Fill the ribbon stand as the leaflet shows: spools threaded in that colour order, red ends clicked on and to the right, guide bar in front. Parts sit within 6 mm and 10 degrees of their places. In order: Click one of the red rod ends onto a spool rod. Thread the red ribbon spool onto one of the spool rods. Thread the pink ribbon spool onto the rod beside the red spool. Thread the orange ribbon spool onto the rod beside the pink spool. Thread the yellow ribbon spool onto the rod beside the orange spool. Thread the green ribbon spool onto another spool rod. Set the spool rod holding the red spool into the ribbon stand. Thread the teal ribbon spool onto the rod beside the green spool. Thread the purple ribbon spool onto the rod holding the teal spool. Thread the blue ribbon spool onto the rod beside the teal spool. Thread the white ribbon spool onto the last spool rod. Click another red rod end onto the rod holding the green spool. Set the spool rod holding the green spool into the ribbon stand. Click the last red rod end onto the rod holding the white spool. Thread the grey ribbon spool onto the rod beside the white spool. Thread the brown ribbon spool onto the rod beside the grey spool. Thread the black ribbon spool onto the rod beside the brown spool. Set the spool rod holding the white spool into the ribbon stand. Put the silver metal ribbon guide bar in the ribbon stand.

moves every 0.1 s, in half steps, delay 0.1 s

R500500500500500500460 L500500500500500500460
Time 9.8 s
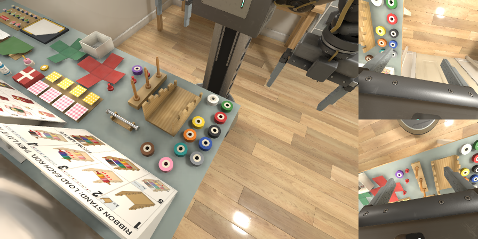C557 R498590414500600500581500442110e473487466 L572582320500600500581500442110e624508354

R493506497497510501460e483510495 L513506501497508503460e526500505
R477516492497526503460e466520487 L531518503492522509460e567504512
R461528485493548501500e457528483 L560536507483542519470e623526515
R447540477490568502460e442540479 L585550511475560526500e671564518
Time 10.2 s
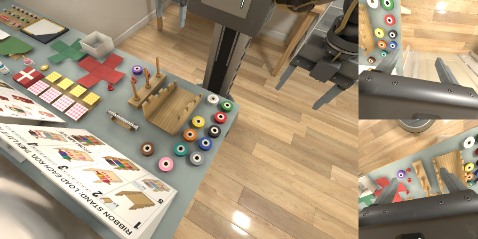C557 R493593412499600498570499429080e468490464 L578585321494600494572501430070e637510355

R440546473488580503460e440546478 L599558513468568528500e692602525
R437548474486582502468e447544481 L602560512463568525500e687626541
R442542477487572501500e464530488 L585552511465558520500e653634543
R456530485489552500500 L554538511473542512500
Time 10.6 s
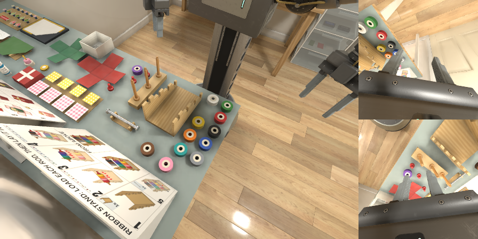C557 R481602407495599491523492403033e457499460 L598597323470593479534490406066e674534363

R471518492492532499500 L534524506481526505500
R477514492494524499500e477520497 L527518503486518502500
R481514494496522500500e472526494 L525516502488516503500
R482514492496522500500 L525516502488514503500
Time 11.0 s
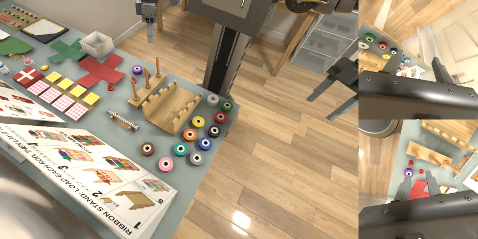C557 R476605405494599487504488401033e454501460 L603601324463589474520481404066e682548365

R484512493494522499500 L519512502491512500500e514560504
R482512492495522498500 L510506502494508499500e509528504
R483512495496520498500 Le503504503
R488508497498512499500
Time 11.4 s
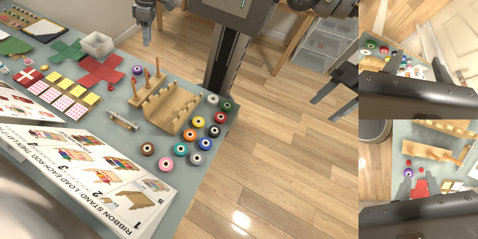C557 R472608404492599485487484402033e449506459 L606603324460587472513475404066e686562366

hold
hold
hold
L504496502e503494503
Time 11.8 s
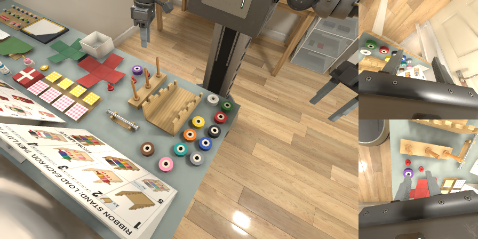C557 R472608403492599485485484402033e449506458 L606603324460587472513475404066e686562366

L507492503e506494507
L511488505e509492510
R500500500 L515490506e512488516
L515490505
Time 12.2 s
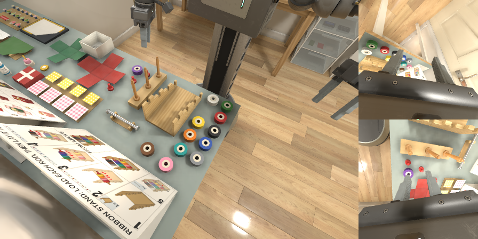C557 R472608403492599485485484402033e449506458 L608601325460587472513475404066e687560369

L515490505
L521484507e522452540
L546464516e534412581
L576440527e539386620
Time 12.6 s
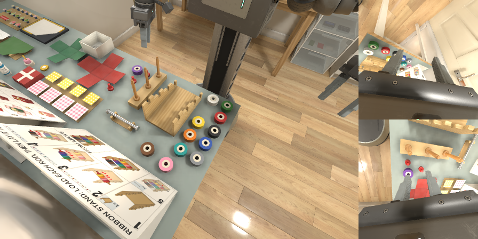C557 R472608403492599485485484402033e449506458 L613598326460587472513475404066e692549378

L590428533e534406626
L590428533
L578440526
L562454518
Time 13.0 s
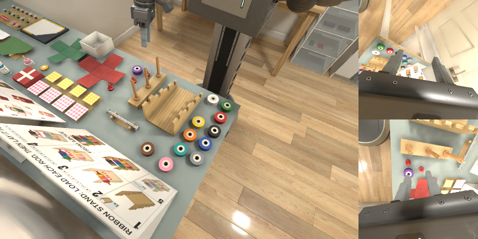C557 R472608404492599485485484402033e449506458 L630585333460587471513475404066e697537397

L543468512
L531476509
L515488506
hold
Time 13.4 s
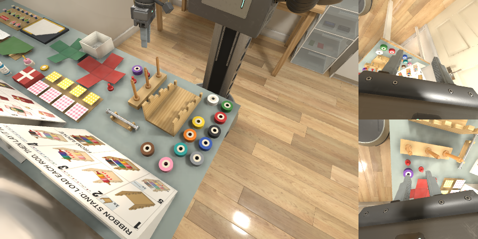C557 R472608403492599485485484402033e449506458 L638578335460587472513475404066e698533407

L500500500
hold
hold
L497500501
L494508499499504502500
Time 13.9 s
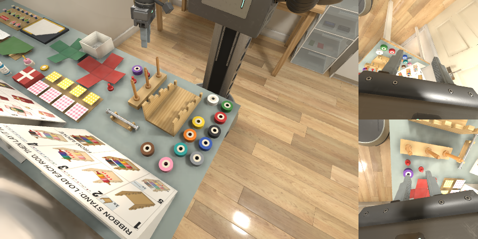C557 R472608403492599485485484402033e449506458 L638578335460587472513475404066e698532407

L486518496497512503500e506524485
L477532492496522505500e509540474
L465542489494530504500e509552460
L450552489489538504500e507564450
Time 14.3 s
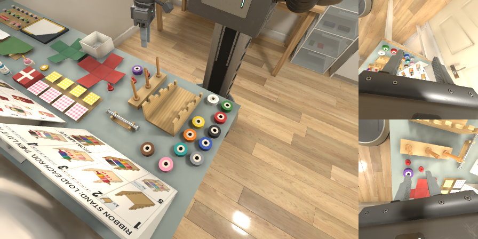C557 R472608403492599485485484402033e449506458 L635583334455586475503473404066e699540402

L432556490484546506500e500572441
L416556492482554507500e491574431
L396556493476564505500e478578412
L381550498470570504500e466574404
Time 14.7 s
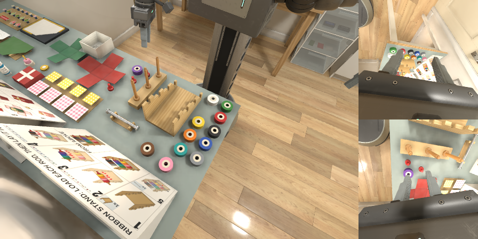C557 R472608403492599485485484402033e449506458 L620594332444581483472462412066e698555388

L365542504463576504500e450566395
L355532513460582502500e435548390
L352520523454584500500e419530390
L356512530449586497500e410512397
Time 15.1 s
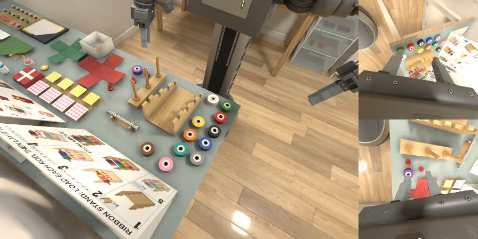C557 R472608403492599485485484402033e449506458 L592603333437577496433443452066e685565365

L364502536444586497500e401488406
L373494540440588493500e393462411
L389492543437586490500e391444426
L409490539438580488500e396434443
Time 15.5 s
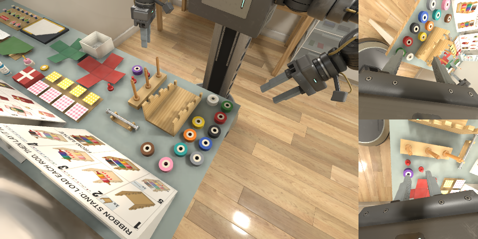C557 R472608403492599485485484402033e449506458 L568603340439579503422439513066e669562351

L424490534440574487500e403428457
L442492527446566485500e409422473
L456490520450560485500e421420487
L469490515454550484500e434426497
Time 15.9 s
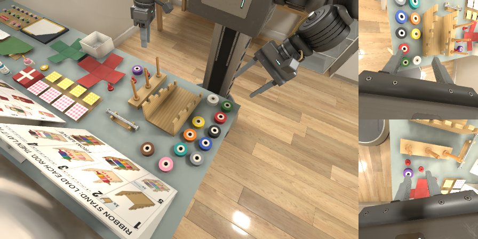C557 R472608403492599485485484402033e449506458 L551602347449586497444469577066e645544341

L478492510461542485500e445436502
L487494505471532487500e458448506
L491494500478524490500e469460506
L496496500487514494500e482476505
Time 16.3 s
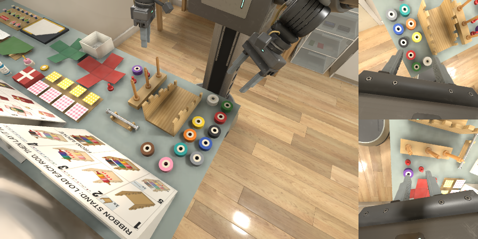C557 R472608403492599485485484402033e449506458 L547600349455589489465493593066e637534341

L497498501495506498500
hold
L500498500
hold
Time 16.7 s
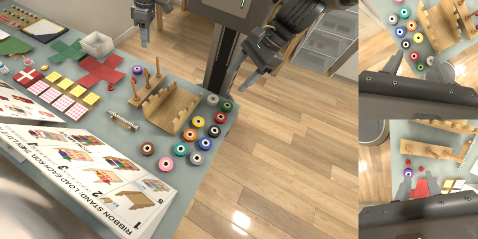C557 R472608403492599485485484402033e449506458 L546600349457589487471500596066e635531342

hold
R490506498496512498500 L500522500
R479514493495526498500 L500550500
R464526487491542496500 L500584500
R456532481487552494500e458548497 L498606499
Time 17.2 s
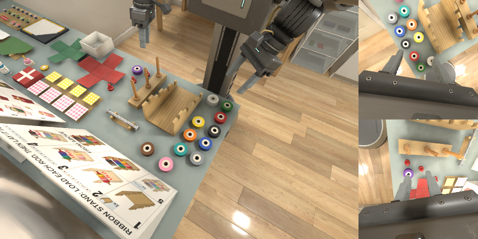C557 R469610403491598483474482405033e447509458 L546606349457589487471500596066e633537339

R451536478485558494500e451556498 L500618500
R448538479484562493500e459550499 L500616500499500502500
R445538480482564490500e467542501 L500602500
R448538479481564489500e466546503 L502584501
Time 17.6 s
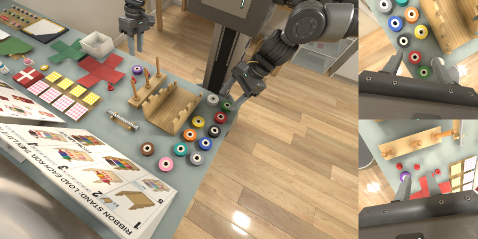C557 R459618398488597478437475427033e438519458 L546630348457589487471500596066e630552334

R448538479481564489500e458560506 L502560501
R448538479481564487500e457566507 L500542500
R445538480480562487500e463560510 L498520499
R445538480480562487500e472548509
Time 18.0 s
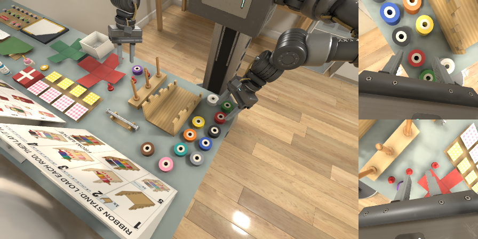C557 R448626394485595471409475466033e430531459 L546641348456589487471500596066e629559333

R447538481480562485500e476544509
R448538479479560484500
R450538480479558484500
R452534481479554484500
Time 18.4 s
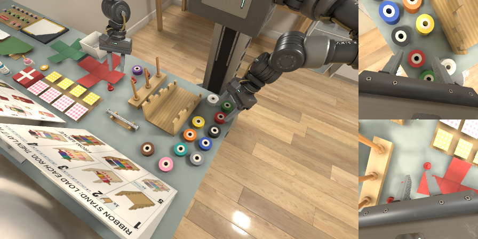C557 R438634390481592465402484510033e425541461 L546641348456589487471500596066e629559333

R459528484482546486500
R466522487486536487500
R476516490489526491500 L502500501
R484512493492520494500
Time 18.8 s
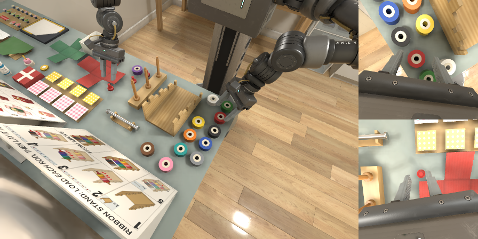C557 R429639386479590461409497541033e422548463 L546641348456589487471500596066e629559333

R491506496495512498500
hold
hold
R502500501500498500500
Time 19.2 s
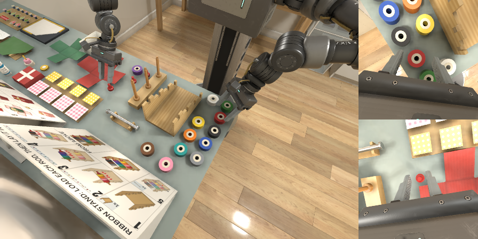C557 R428641386478589460412500548033e422549463 L546641349456589487471500596066e629559333

hold
hold
R501522503 L500516500
R503544503 L500532500
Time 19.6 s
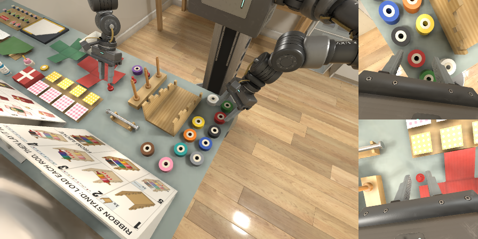C557 R428641386478589460412500547033e421549464 L546641348456589487471500596066e629559333

R501552503e500526489 L500544500
R500542500500500500466e501522487 L500544500
R500522500 L502536501
L502526501
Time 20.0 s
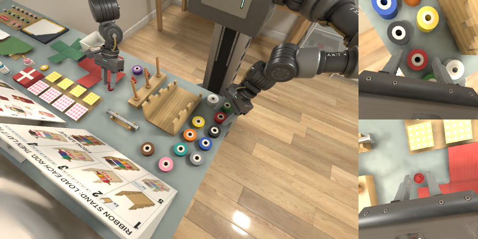C557 R428650386478589460412500547032e421554462 L546650348456589487471500596066e629565333

L500514500
hold
hold
L500498500500500500472
hold
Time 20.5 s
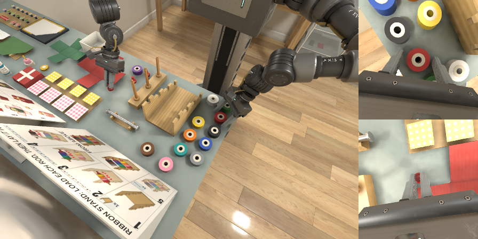C557 R428651386479589460412500547010e421555462 L546653348456589487471500596066e629567333

hold
hold
hold
hold
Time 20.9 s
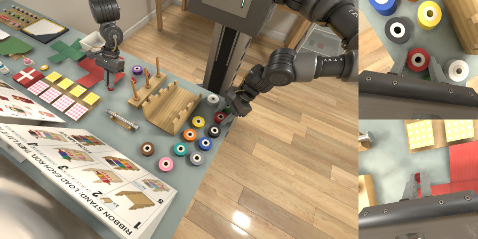C557 R428650386479589460412500547010e421555462 L546652348456589487471500596047e629567333

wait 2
R500478500 L499480502
R502456505503496499500 L492458508
R504434521505480498500 L473438525500504500500e458446497
R507426538507462499500 L452432549500506500500e423434497
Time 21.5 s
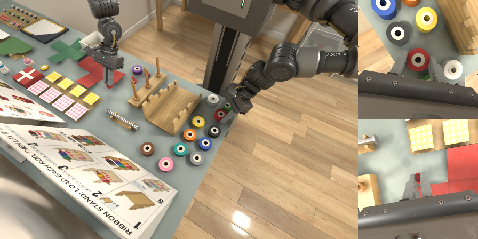C557 R428645387480589460411500545010e421552463 L545647349456589487471500596047e628565333

R508432552509450500500 L432434566499510497500
R508444556510442498500 L420442576499510497500
R510454557508440497500 L417450579501512498500
R512458558504440495500e489478576 L417456579500512500500e376446529
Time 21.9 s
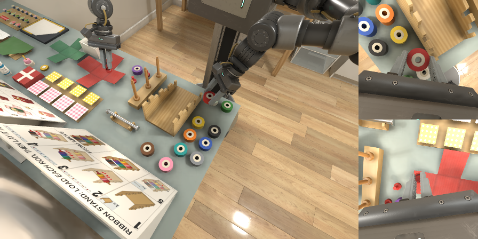C557 R430631398497592461400499506010e417542480 L529633365456589490478500598047e602549334

R511460559502438496500 L414458582500512500500e376446537
R511462559499438497500e489498574 L415460585500510500500e384452545
R510464557495442496500e488512571 L412460586502512501500e392458553
R510466552493446495500e492514564 L413462584502512501500
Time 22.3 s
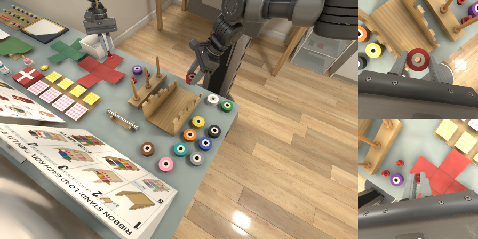C557 R432623409513592462405500468010e416540492 L514626380456589493485500599047e583541340

R509472543493454495500e496504553 L418464577499512502500
R508478536495462498500 L425466572499510502500
R506484527496472498500 L435470563499508502500
R505490518496482498500 L447476551502508501500
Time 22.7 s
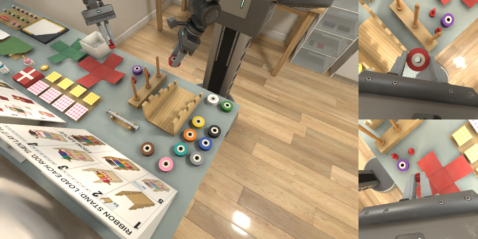C557 R434618418527590465420500440010e415542504 L496618397455589497493500600047e561533354

R501494507 L462482538
L474488524500504500500
R501498498500498500500 L488494512499502502500
hold
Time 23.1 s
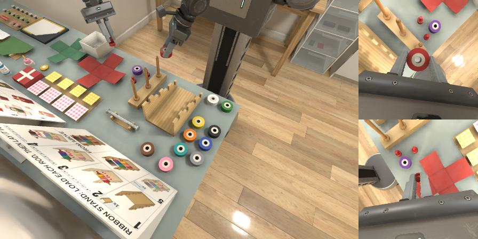C557 R434617419529589465423500437010e415542506 L490615403455589498496500600047e556532359

R502500501
L501500498
hold
L494500499
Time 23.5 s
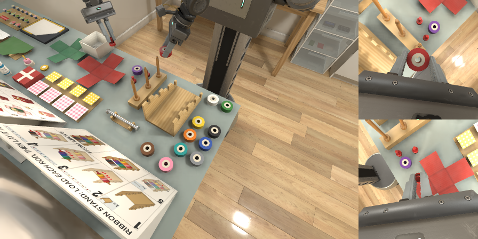C557 R434617419529589465423500436010e415542506 L490615402454589498496500600047e556532359

L485500500
L474502499
L465504500
L465504500
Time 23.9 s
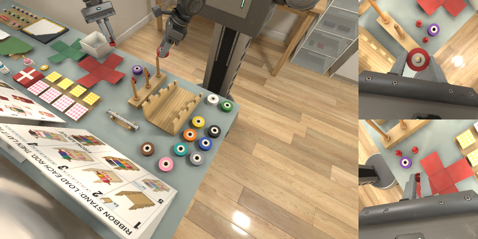C557 R434617419529589465423500436010e415542506 L485616402454589498497500600047e554533360

L471502501
L483506499
L494512499
L498520499
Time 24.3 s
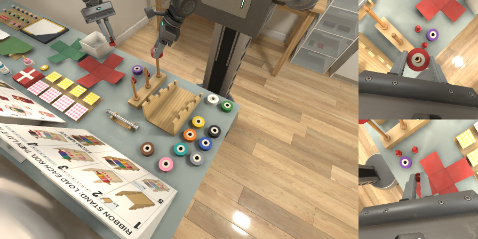C557 R434617419529589465423500436010e415542506 L481618402454589498496500600047e551535361

L500528500
L500538500
L502546501
L502556501
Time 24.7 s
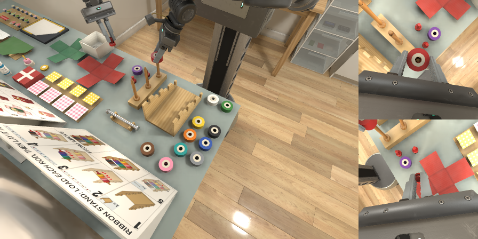C557 R434617419529589465423500436010e415542506 L480625402454589498496500600047e550541360

L502564501e486542498
L500562500
L501560498
L501552498
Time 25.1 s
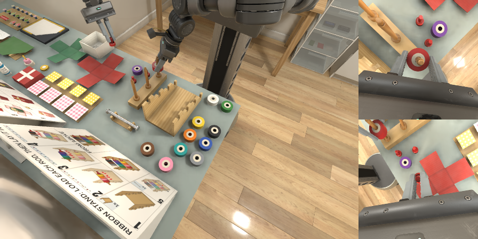C557 R434617419529589465423500436010e415542506 L481637402454589498497500600047e547550360

L500538500
L502522501
L502510501
hold
